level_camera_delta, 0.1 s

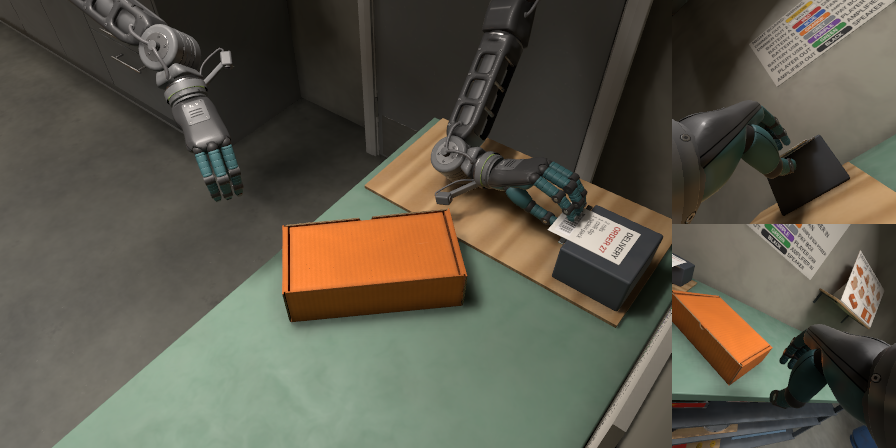R -222 623 669, 12 96 -26, 37 -28 -88, 45, tips 15 17 124, 21 76 125, 4 77 125, -13 77 122. L 308 702 624, 66 42 -63, -29 91 30, 23, tips 15 -27 125, 21 -66 125, 4 -66 126, -13 -66 122. Base. Camera 1608, -6 74 67, 100 8 0

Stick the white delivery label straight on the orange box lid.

R500500500t500500500i500500500m500500500r500500500 L500501501500500500498t500497500i500502500m500503500r500503500 B500500500
